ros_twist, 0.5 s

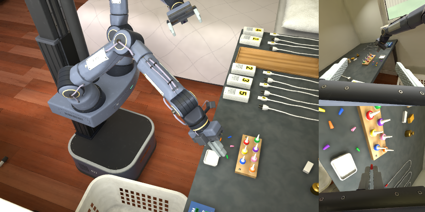R 738 -259 75, 65 -7 -76, 75 -9 65, 6. L 442 158 273, 61 -79 -11, -76 -53 -38, 110. Camera 814 -808 864, -34 61 -72, 90 43 -6

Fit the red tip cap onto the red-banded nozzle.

right_twist: {linear: {x: -0.009, y: 0.055, z: 0.006}, angular: {x: 0.61, y: -0.21, z: -0.33}}
right_gripper: {position: 0.006}
left_twist: {linear: {x: 0.000, y: 0.000, z: 0.000}, angular: {x: 0.00, y: 0.00, z: 0.00}}
left_gripper: {position: 0.110}
